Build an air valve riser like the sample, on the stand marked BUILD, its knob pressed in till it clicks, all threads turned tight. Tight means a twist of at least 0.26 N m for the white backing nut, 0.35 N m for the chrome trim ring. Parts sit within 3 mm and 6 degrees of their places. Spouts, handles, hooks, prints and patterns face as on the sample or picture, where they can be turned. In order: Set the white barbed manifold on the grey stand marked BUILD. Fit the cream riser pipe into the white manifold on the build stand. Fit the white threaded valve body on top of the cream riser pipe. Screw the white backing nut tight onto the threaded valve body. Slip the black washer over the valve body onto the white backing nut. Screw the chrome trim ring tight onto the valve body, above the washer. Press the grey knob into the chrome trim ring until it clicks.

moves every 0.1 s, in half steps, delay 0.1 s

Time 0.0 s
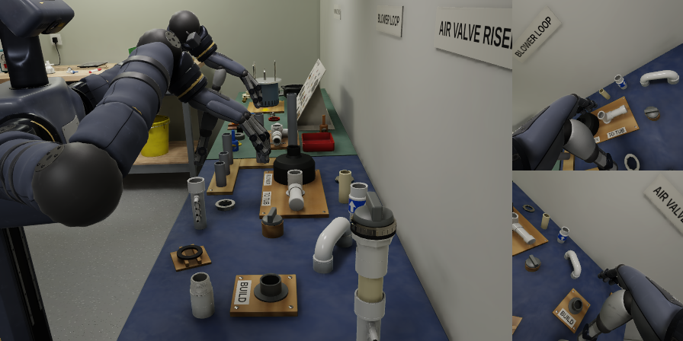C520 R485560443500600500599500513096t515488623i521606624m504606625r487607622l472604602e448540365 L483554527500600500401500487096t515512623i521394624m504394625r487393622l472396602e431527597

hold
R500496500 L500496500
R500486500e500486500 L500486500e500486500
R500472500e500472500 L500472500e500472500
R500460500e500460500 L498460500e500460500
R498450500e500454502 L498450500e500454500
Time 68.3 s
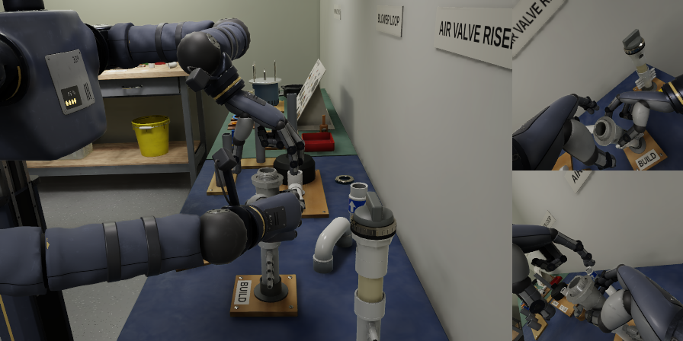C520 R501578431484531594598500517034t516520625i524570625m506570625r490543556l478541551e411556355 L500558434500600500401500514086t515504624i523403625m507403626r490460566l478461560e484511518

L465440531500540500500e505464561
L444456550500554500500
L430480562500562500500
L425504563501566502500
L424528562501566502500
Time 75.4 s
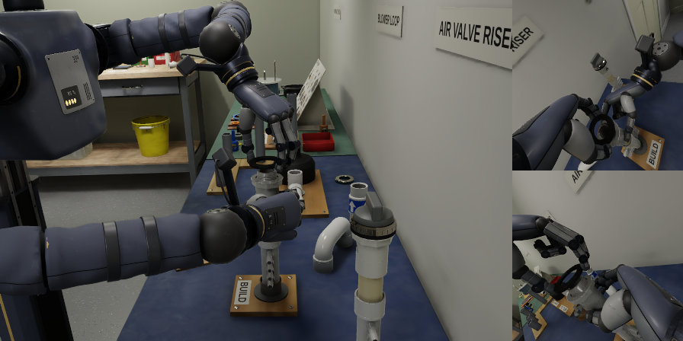C520 R501578431483531594598500517034t515520624i524570625m506570625r490543556l478541551e411556355 L501559433501600500422501563052t516487625i524420625m507421625r490458556l478458551e484503530

L500506500
L501512502
L501514502501500502500
L501512502
L500512500
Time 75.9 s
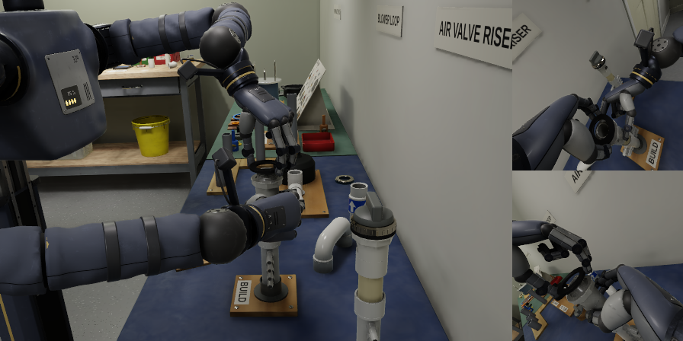C520 R501578431483531594598500517034t515520624i524570625m506570625r490543556l478541551e411556355 L501561434500600500422500563052t516487625i524420625m507421625r490458556l478458551e484505530

L500512500
L500512500
L500510500
L500510500
L500510500
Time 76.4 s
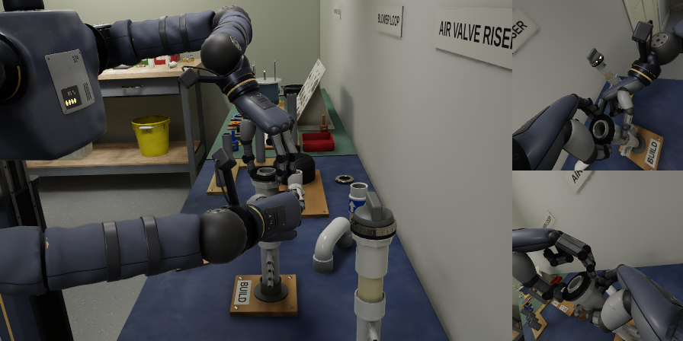C520 R501578431484531594598500517034t515520624i524570625m506570625r490543556l478541551e411556355 L501564434500600500422500563052t516487625i524420625m507421625r490458556l478458551e485507530

hold
hold
Lr500499500
Lt500494500i500503500m500503500
Lt500501500i500499500m500499500r500501500
Lt500502500i500498500m500498500r500501500
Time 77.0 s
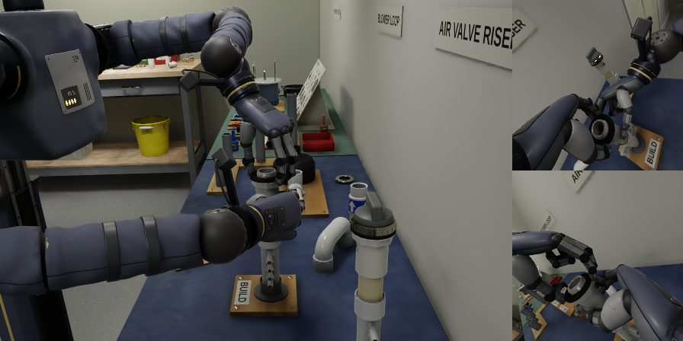C520 R501578431484531594598500517034t515520624i524570625m506570625r490543556l478541551e411556355 L501565434500600500422500563053t515488625i524420625m507420626r490457556l478458551e485507530

Lt500503500i500497500m500497500
Rt504545481i496477492m500482493 Lt500503500i500496500m500496500
Lt500508500i500492500m500491500r500501502l500501502
Lt500512500i500487500m500486500r500501506l500501503
Lr500501506l501502506
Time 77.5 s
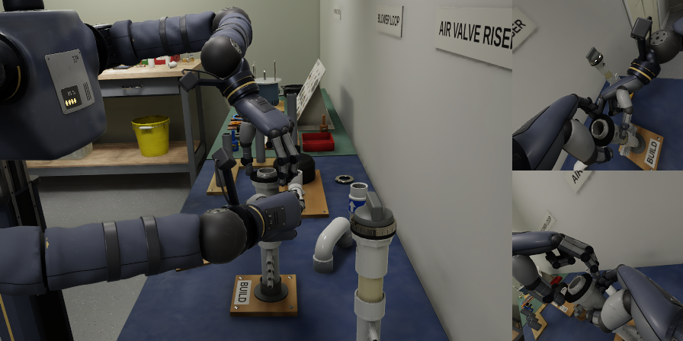C520 R501578431484531594598500517034t515520624i522570625m506570625r490543556l478541551e411556355 L501565434500600500422500563071t515497625i524410626m507410626r490459558l478459552e485507530

Ll500501504
Lr500500502l500500503
Lr500500502l500500502
hold
Ri499478493 L500496500r500500502
L500488500r500500502l500500501
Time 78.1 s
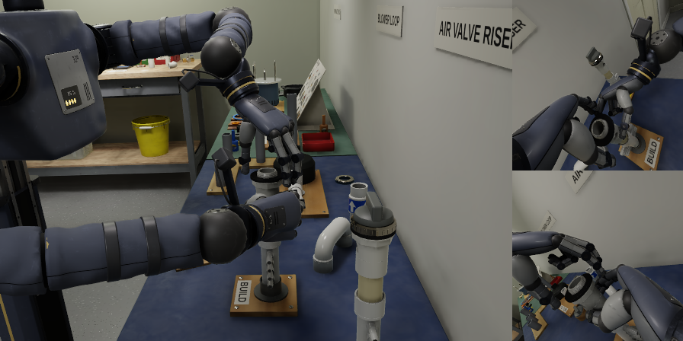C520 R501578431484531594598500517034t515520624i522570625m506570625r490543556l478541551e411556355 L501565434500600500422500563084t515503625i524404625m507404626r490459564l478460558e485507530

L500476500
L500464500
L510464520500498500500r500500501l501501501e497476520
L523474550500494500500e497480547
L532490576500490500500e495492570
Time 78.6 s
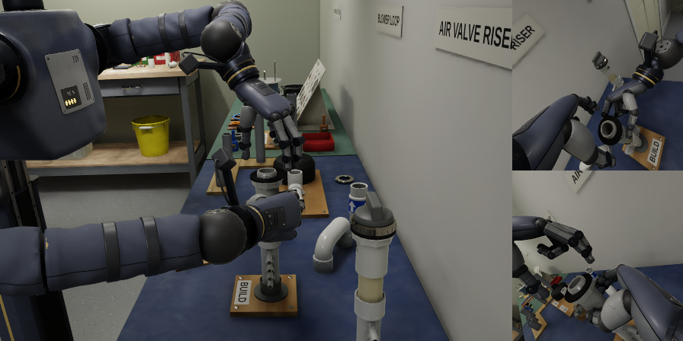C520 R501578431484531594598500517034t515520624i523570625m506570625r490543556l478541551e411556355 L503557438500600500421500562084t515503625i524404625m507404626r490459566l479461559e484503535

L539502591500486500500e492500581
L541512597500484500500e489508584
L540516597500484500500e485510579
L540520595501484502500e482514576
L542520594500486500500e478512575
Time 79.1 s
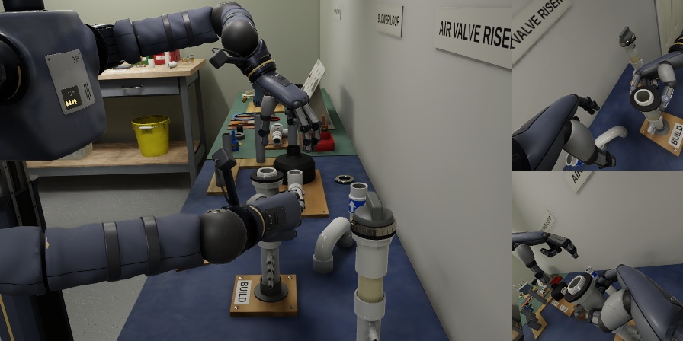C520 R501578431484531594598500517034t515520624i523570625m506570625r490543556l478541551e411556355 L514560464500600500413500550084t515503625i524404625m507404626r490459566l479461560e481505556

L542522594500486500500
L540524595500484500500
L540526595500484500500
L540526595502484499500e471512556
L540526595502484499500e469508553
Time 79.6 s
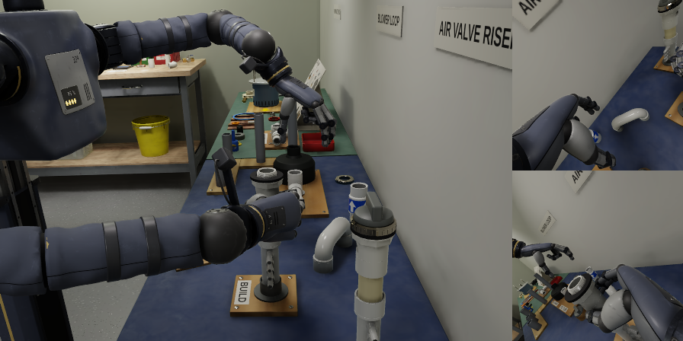C520 R501578431484531594598500517034t515520624i523570625m506570625r490543556l478541551e411556355 L525566489500600500407500537084t515503625i524404625m507404626r490459566l479461560e473509574

L541526592500484500500e470514548
L539530593500484500500e469514544
L539532593500484500500e470512540
L539532591500484500500
L541532590500484500500
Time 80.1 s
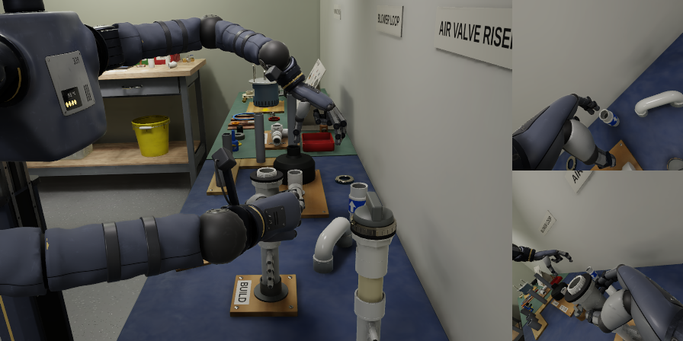C520 R501578431484531594598500517034t515520624i523570625m506570625r490543556l478541551e411556355 L535574515500600499403500523084t515503625i524404625m507404626r490459566l479461560e465512586

L539536591500484500500
L539536591502484499500
L539538591502484499500e487508514
L538540589500484500500
L538542589500484500500
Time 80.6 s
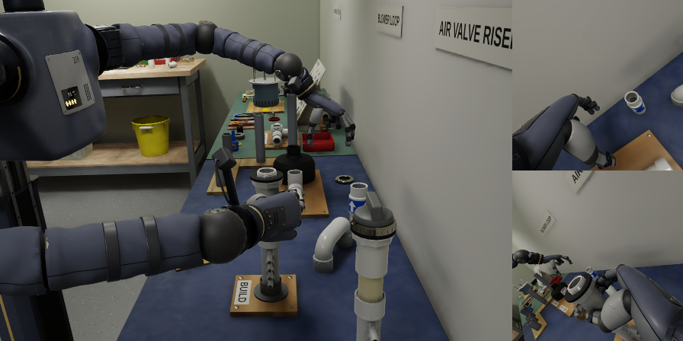C520 R501578431484531594598500517034t515520624i523570625m506570625r490543556l478541551e411556355 L546584539500600500400500508084t515503625i524404625m507404626r490459566l479461560e461516591

L536546587500484500500
L537546585499484498500
L537550583500484500500
L536556581502484499500e511522486
L535560577502484499500e517520479
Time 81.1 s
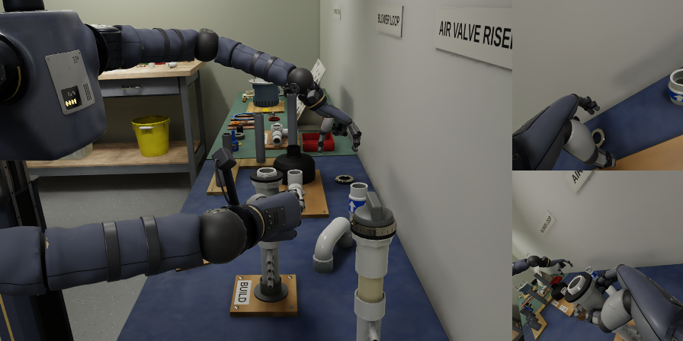C520 R501578431484531594598500517034t515520624i523570625m506570625r490543556l478541551e411556355 L556598562500600500400500493084t515503625i524404625m507404626r490459566l479461560e461522590

L531564572500484500500
L527570565499484498500
L521570552501484498500
L516562533502484499500
L509550516500486500500
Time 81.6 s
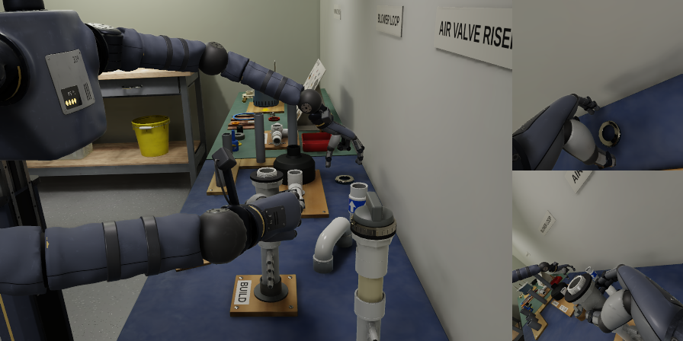C520 R501578431484531594598500517034t515520624i523570625m506570625r490543556l478541551e411556355 L562616578500600500402500478084t515503625i524404625m507404626r490459566l479461560e467533581

L504536507502488499500
L501520504
hold
hold
hold
hold
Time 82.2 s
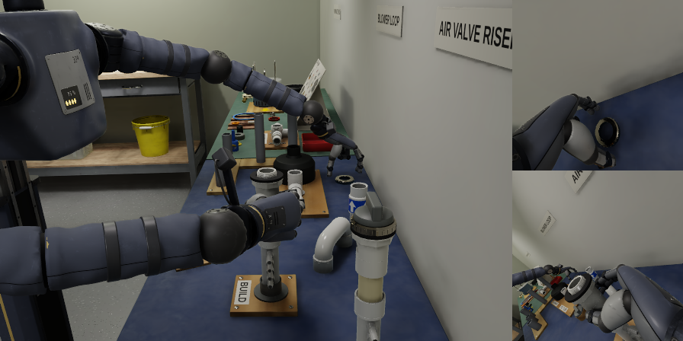C520 R501578431484531594598500517034t515520624i523570625m506570625r490543556l478541551e411556355 L563621579500600500404500473084t515503625i524404625m507404626r490459566l479461560e468536578

L500520500t500496500i500505500m500504500
L501538498t500489500i500512500m500511500
L501536498i500512500m500511500
L500520500t500490500i500512500m500512500
Lt500490500i500506500m500511500
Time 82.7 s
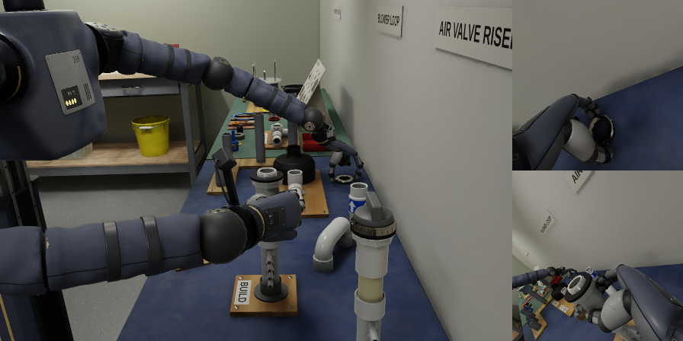C520 R501578431484531594598500517034t515520624i523570625m506570625r490543556l478541551e411556355 L563626579500600500404501473062t515493625i524417625m507414625r490459566l479461560e469540574

L498508499498500501500t500490500i500505500m500505500
Li500504500m500505500
Lt500500499i500501500m500501500
Lt500495499i500503499m500504499r500500498l500500499
Lt501491499i499505499m500505499r500500497l500500497
L498508501t501489499l501500497
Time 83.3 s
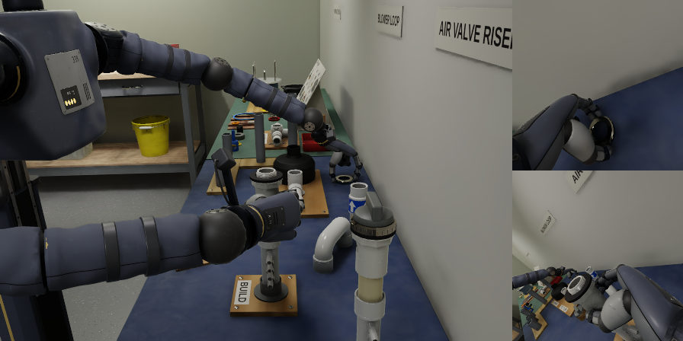C520 R501578431484531594598500517034t515520624i523570625m506570625r490543556l478541551e411556355 L563626579501600500404501473053t515490624i524422625m506421625r490459565l479461559e469541574

Lt501487500i500506500m500506500r500500497
Li500506500r500500497l501499497
Lt501488499m500507499
Lt501487499r500500497
Li499506499r499500497l500500498
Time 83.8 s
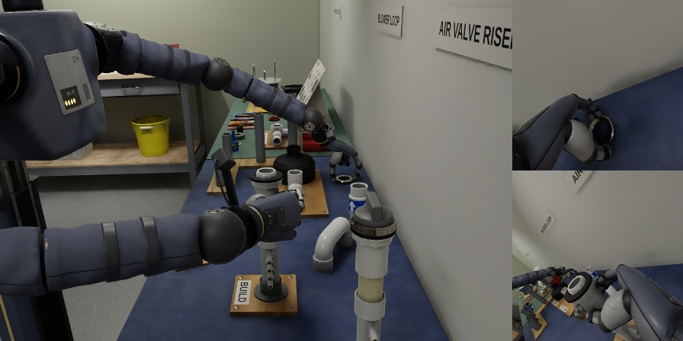C520 R501578431484531594598500517034t515520624i523570625m506570625r490543556l478541551e411556355 L563626579501600499404500473052t515489624i524423625m507422625r491460560l479460554e469541574

L498506501
L498498501r500499497l500500498
L498484501
L496452493500502500500
L493424481500506500500r499499499l500499499e488438543
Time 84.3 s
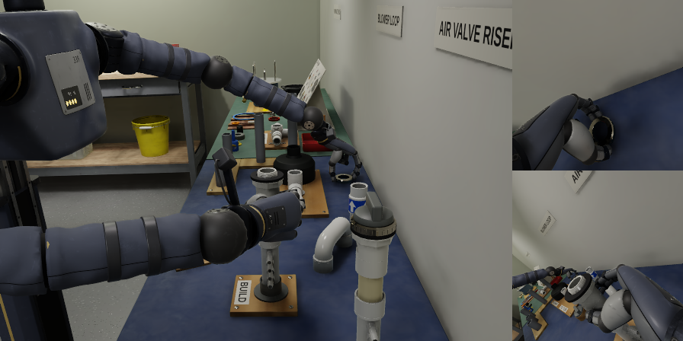C520 R502578431484531594598500517034t515520624i523570625m506570625r490543556l478541551e411556355 L563624579500600499404500473051t515489624i524423625m507422625r490459557l479460552e468539576

L484412465500512500500
L477414448500514500500
L473422435500516500500r500498499l500499499
L471428427501516502500
L467436422501516502500
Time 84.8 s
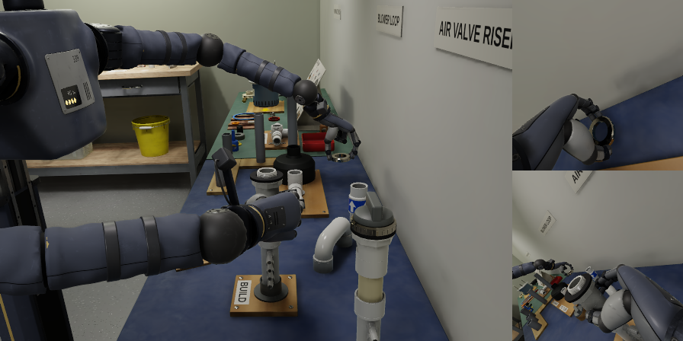C520 R501578431484531594598500517034t515520624i523570625m506570625r490543556l478541551e411556355 L557600564501600500401501486051t515489624i524423625m507422625r490457556l478458551e462523589

L466440418498516501500
L465444416498516501500e496472507
L465448416501516502500
L462452413501516502500
L462454411498516501500
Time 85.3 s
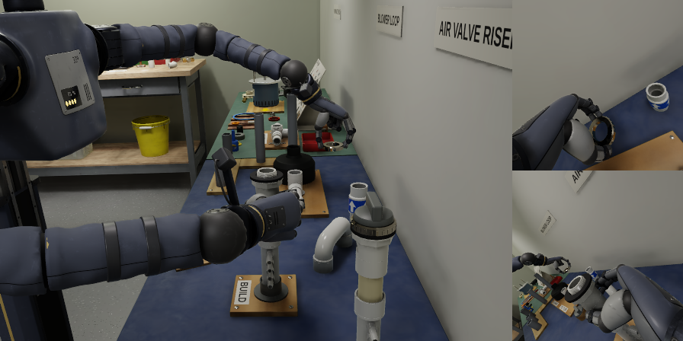C520 R501578431484531594598500517034t515520624i523570625m506570625r490543556l478541551e411556355 L547585541500600500400500501051t515489624i524423625m507422625r490457556l478458550e461516591

L464456411498516501500
L463460409501516502500e517478480
L463460409500516500500
L461462409500518500500
L461464409501516502500
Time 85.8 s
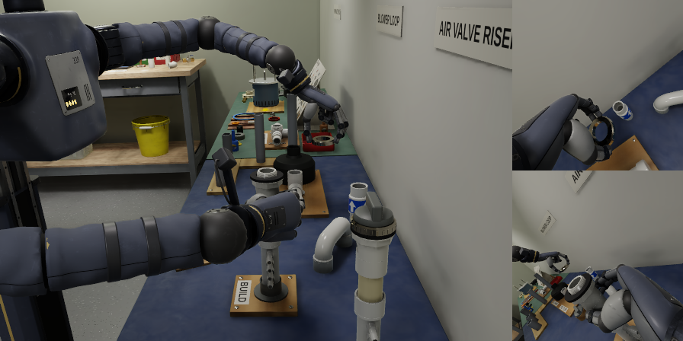C520 R501578431484531594598500517034t515520624i523570625m506570625r490543556l478541551e411556355 L538575519501600500401501514051t515489624i524423625m507422625r490457556l478458550e464513587

L461464407501516502500e527480465
L461466407498516501500e528480461
L460470405498516501500e529482456
L460470405500516500500e530484452
L462470405500516500500e530480445
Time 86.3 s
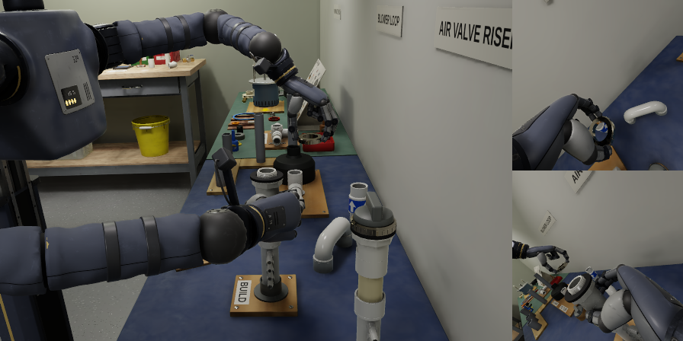C520 R501578431484531594598500517034t515520624i523570625m506570625r490543556l478541551e411556355 L526565492500600500405500531051t515489624i524423625m507422625r490457556l478458550e473507575

L460474405500516500500
L460474405500516500500
L460476405498516501500
L460476405498516501500e523482429
L460480405500516500500
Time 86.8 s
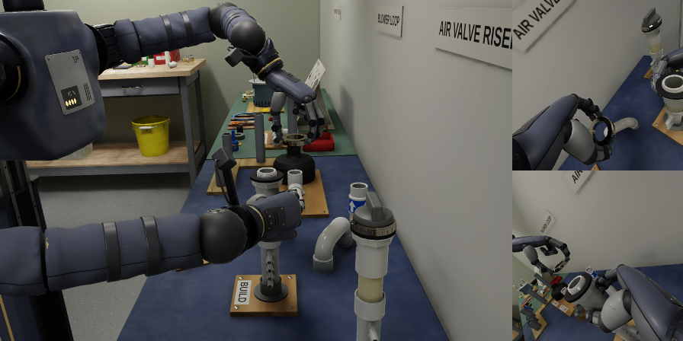C520 R501578431484531594598500517034t515520624i523570625m506570625r490543556l478541551e411556355 L515558466500600500411500545051t515489624i524423625m507422625r490457556l478458550e480503557

L460482403500516500500
Rt503545481i498479493m499481492 L460486403500516500500
L461490407500516500500e510492420
L465494416498516501500e505492432
L470500432498516501500
